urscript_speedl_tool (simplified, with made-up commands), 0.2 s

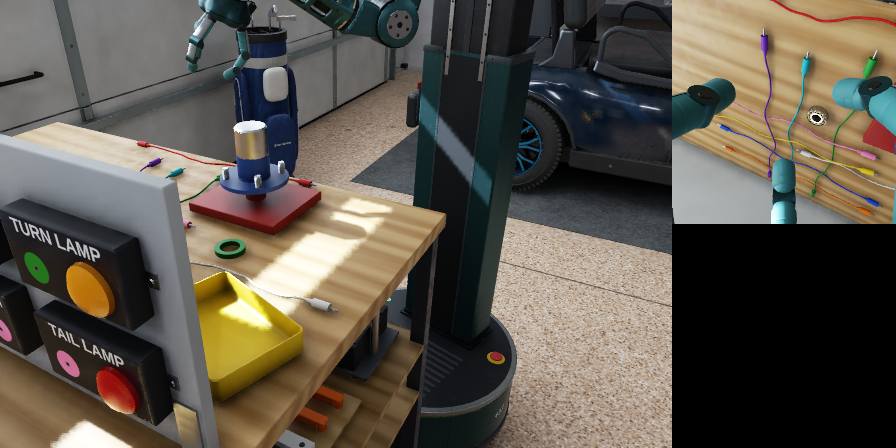R -261 245 1105, -44 90 -1, 56 27 -78, 74, tips 0 -45 153, 39 23 152, -39 23 152. Base. Camera 1308, 0 49 87, 100 0 0

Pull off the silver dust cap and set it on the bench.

speedl(in_tool([-0.028, 0.162, -0.024, -0.27, 0.21, -0.56]), a=5)
rq_move(127)
set_thumb([0.000, 0.000, 0.000])
set_index([0.000, 0.000, 0.000])
set_middle([0.000, 0.000, 0.000])
set_base([0.000, 0.000, 0.00])
